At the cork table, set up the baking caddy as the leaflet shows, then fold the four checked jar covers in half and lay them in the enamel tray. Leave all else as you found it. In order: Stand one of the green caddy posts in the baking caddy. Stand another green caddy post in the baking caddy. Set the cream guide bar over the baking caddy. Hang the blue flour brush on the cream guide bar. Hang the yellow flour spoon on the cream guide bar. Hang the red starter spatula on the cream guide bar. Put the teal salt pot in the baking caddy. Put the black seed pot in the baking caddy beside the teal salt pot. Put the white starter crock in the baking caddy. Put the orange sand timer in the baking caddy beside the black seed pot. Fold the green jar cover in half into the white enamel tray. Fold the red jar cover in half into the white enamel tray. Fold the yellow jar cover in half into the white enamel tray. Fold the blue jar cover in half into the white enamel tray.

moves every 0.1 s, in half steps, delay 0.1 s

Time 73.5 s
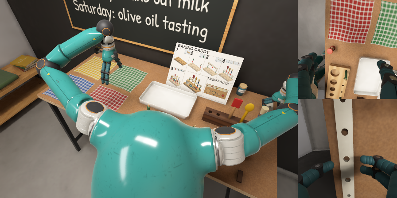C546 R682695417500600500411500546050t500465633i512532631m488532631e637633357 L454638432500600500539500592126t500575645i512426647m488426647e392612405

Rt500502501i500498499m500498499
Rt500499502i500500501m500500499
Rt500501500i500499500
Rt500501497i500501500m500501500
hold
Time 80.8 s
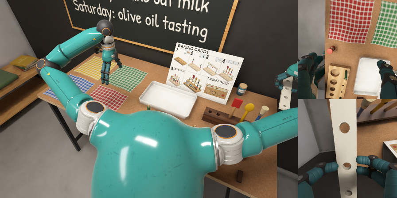C546 R666644406500600500418500557033t500474630i512524630m488524630e640610340 L454638432500600500539500592126t500575645i512426647m488426647e392612405

R440498488498522501500
R440498488500524503500
R442498487501524502500
R442498487500524500500
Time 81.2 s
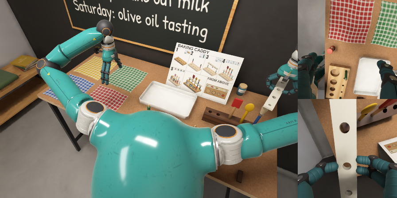C546 R653644403500600500429500571033t500474630i512524630m488524630e641608334 L454638432500600500539500592126t500575645i512426647m488426647e392612405

R440498488500524500500
R441498490500522503500
R440498488500522503500
R440498488500524500500
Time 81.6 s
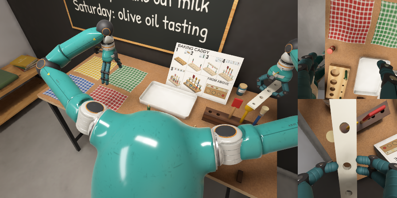C546 R640643401500600500442500582033t500474630i512524630m488524630e641607330 L454638432500600500539500592126t500575645i512426647m488426647e392612405

R440498488500524500500
R440498488501524502500
R441498490501522502500
R443500491498522501500
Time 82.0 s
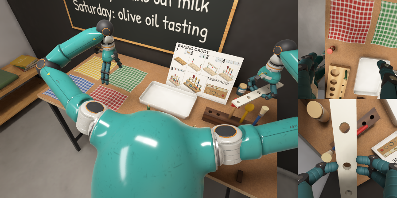C546 R627643398501600501458500591033t500474630i512524630m488524630e641606328 L454638432500600500539500592126t500575645i512426647m488426647e392612405

R443502491498524501500
R442504494501524502500
R442504494501522502500
R442504494498522501500e498496514
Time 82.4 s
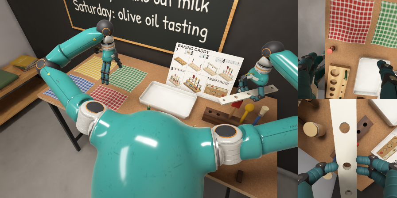C546 R615644396500600500474500597033t500474630i512524630m488524630e641606330 L454638432500600500539500592126t500575645i512426647m488426647e392612405

R442504497498524501500
R442504497500524500500
R442504494500524500500
R444504496501524502500
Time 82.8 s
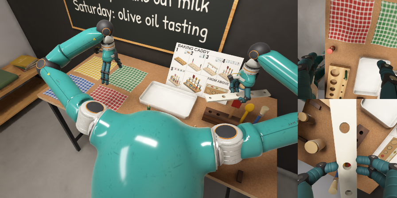C546 R602645395501600500492500600033t500474630i512524630m488524630e641606335 L454638432500600500539500592126t500575645i512426647m488426647e392612405

R442504497501524502500
R442504494498522501500
R442504494498522501500
R444504496500524500500
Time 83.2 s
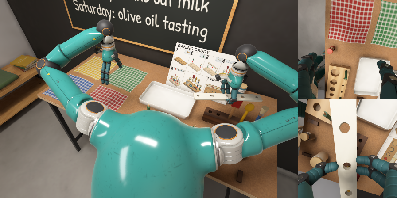C546 R591646394500600500507500600033t500474630i512524630m488524630e640607341 L454638432500600500539500592126t500575645i512426647m488426647e392612405

R446504496500522500500
R454504495500518500500t500508496m500494499
R469502496498512501500
R483502498500508503500
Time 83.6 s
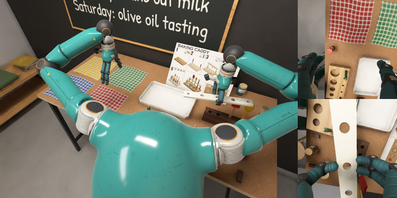C546 R580647394500600500523500597033t500474629i512524630m488524631e637607350 L454638432500600500539500592126t500575645i512426647m488426647e392612405

hold
hold
hold
B497502495
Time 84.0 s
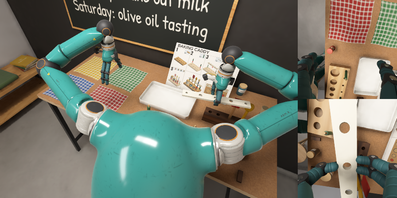C546 R579647393499600500524500597033t500474629i512524630m488524631e637607350 L454638432500600500539500592126t500575645i512426647m488426647e392612405

B491506483
B482512465
B474518450
R495496496500500497500 B469522440
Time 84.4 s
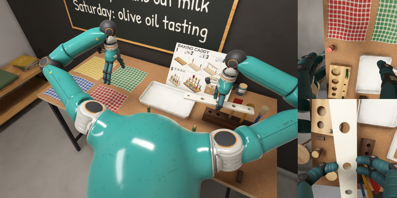C546 R580647380499600500533500594033t500474629i512524630m488524631e633607331 L459638431500600500548501588126t500575645i512426647m488426647e394612410

B468524437
R498500501 B470522440
B475518450
B482513465
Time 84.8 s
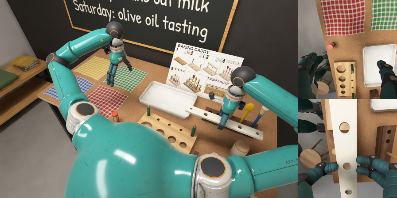C546 R577647357501600500548500588033t500474629i512524630m488524631e624607305 L466638426500600500561500579126t500575645i512426647m488426647e398612416

B491506483
hold
hold
hold
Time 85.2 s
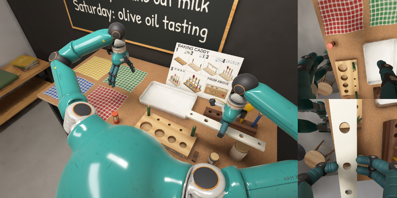C546 R576647351500600500552500585033t500474629i512524630m488524631e618607293 L468638425500600500565500576126t500575645i512426647m488426647e401612418

hold
Rm500493497
hold
hold
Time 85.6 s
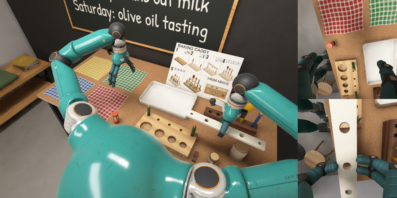C546 R576647351500600500552500585033t500474629i512524630m488524631e618607293 L468638425500600500565500576126t500575645i512426647m488426647e401612418

R497502502 L500502500
R491502507 L497506500e495492494
R477506520 L494512502e484490489
R466512531 L491518502500498500500e484494489
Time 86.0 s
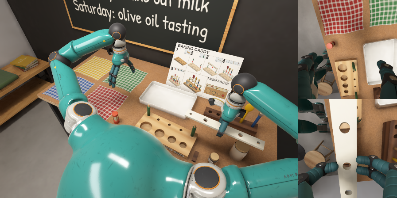C546 R574647352500600500552500585033t500474629i512524630m488524631e618607295 L468639425500600500565500576126t500575645i512426647m488426647e400611418

R459514539 L491524502e481498489
R456516541 L491528502500498500500
R455516543499500498500 L488528501500498500500
R455516543 L488526501500498500500
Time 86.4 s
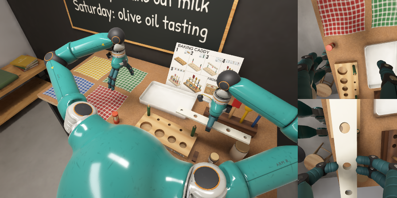C546 R564651362501600499552500585033t500474629i512524630m488524631e615610312 L465645426499600500564500577126t500575645i512426647m488426647e395611415

R455518543498500501500 L490526503500496500500
R455516543 L491526502
R455516543500500500500 L490526500
R455516543 L488526501500498500500
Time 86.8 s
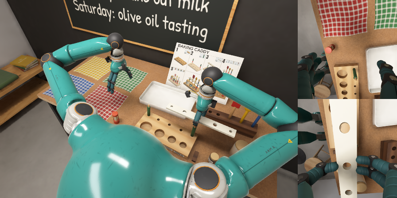C546 R554655372501600498552501585033t500474629i512524630m488524631e610612326 L463651426499600500562500578126t500575645i512426647m488426647e392611413

R453518541 L488526501
R455516543500500500500 L490526503499498498500
R455516543 L490526503
R455516543500500500500 L490528500500498500500
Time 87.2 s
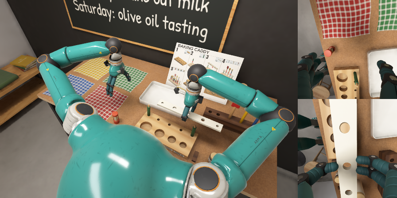C546 R544659381501600497552502585033t500474629i512524630m488524631e602614339 L461657427500600500561500579126t500575645i512426647m488426647e389611410

R456518541 L490528500500496500500
R458520537500500500500 L491526502
R465524530 L490526503500498500500
R473528524500500500500 L488526501
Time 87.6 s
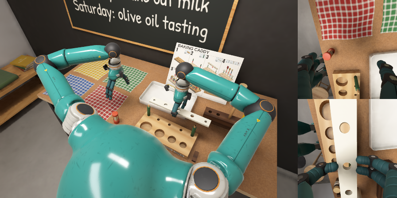C546 R535663389501600497552502585033t500474629i512524630m488524631e594616348 L459663427500600500560501580126t500575645i512426647m488426647e387612408

R477532520e479508519 L490526500502498499500
R481534515e484510515 L491526502502498499500
R483532513 L490524503500498500500
R486530511 L490522500498498501500
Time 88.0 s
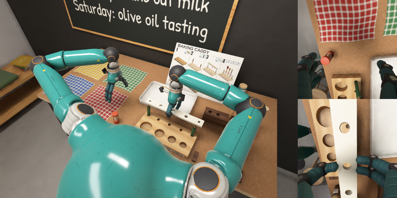C546 R531670393502600497552502585033t500474629i512524630m488524631e590619352 L456669427500600500558500581126t500575645i512426647m488426647e384611406

R489518509 L494514499500498500500
R495510504 L497508500
R498502501
hold
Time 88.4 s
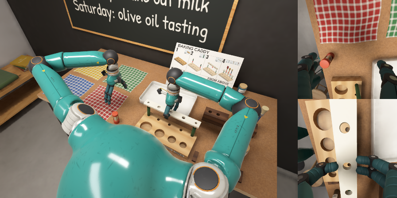C546 R529673394501600497552502585033t500474629i512524630m488524631e589621353 L456671427500600500558500582126t500575645i512426647m488426647e384611406

R500500500
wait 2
R500500500
R501502502
R501504502
R501506502500500503500
R501506502
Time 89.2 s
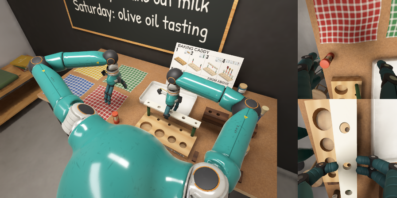C546 R529674395501600497552502585033t500474629i512524630m488524631e589622353 L456671427500600500558500582126t500575645i512426647m488426647e384611406

R501504502
R501506502
R500508500
R500508500
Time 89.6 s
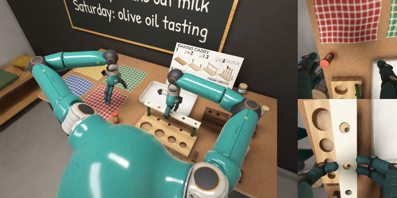C546 R530675395500600497552503585033t500474629i512524630m488524631e589623352 L456671427500600500558500582126t500575645i512426647m488426647e384611406

R500508500
R500508500
R500508500
R500506500
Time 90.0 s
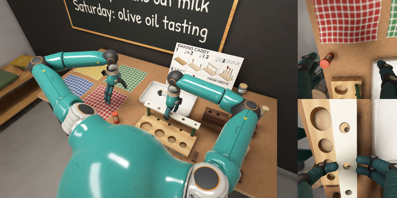C546 R530677395500600497552503585033t500474629i512524630m488524631e589624352 L456671427500600500558500582126t500575645i512426647m488426647e384611406

R500504500
hold
hold
hold
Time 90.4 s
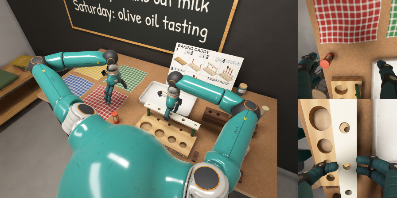C546 R530678395500600497552503585033t500474629i512524630m488524631e589624352 L456671427500600500558500582126t500575645i512426647m488426647e384611406

R500502500
hold
R499504498
R499506498
R500508500
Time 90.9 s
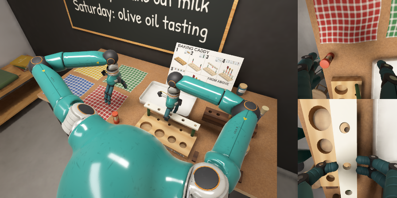C546 R530679395500600497552503585033t500474629i512524630m488524631e589625352 L456671427500600500558500582126t500575645i512426647m488426647e384611406

R500506500t500507497i500494499m500493496
R500506500
R500506500
R500506500
